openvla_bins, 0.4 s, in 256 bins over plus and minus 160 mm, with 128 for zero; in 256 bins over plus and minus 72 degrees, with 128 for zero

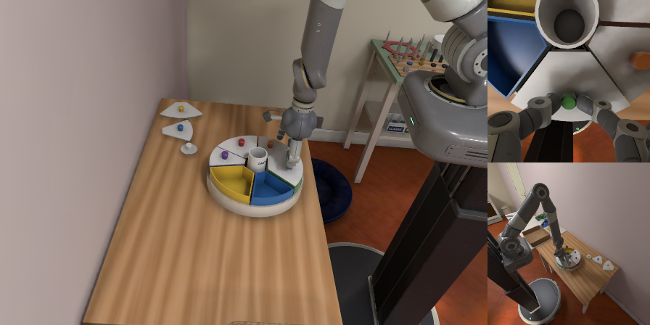R 141 -13 1121, -10 77 63, 7 -62 78, 18, tips 0 -22 176, 30 108 169, 0 20 178, -30 116 165. Camera 812, 9 -76 -65

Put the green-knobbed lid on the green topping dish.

128 130 130 127 128 129 38 128 123 129 128 128 128 128 134 129 128 128 128
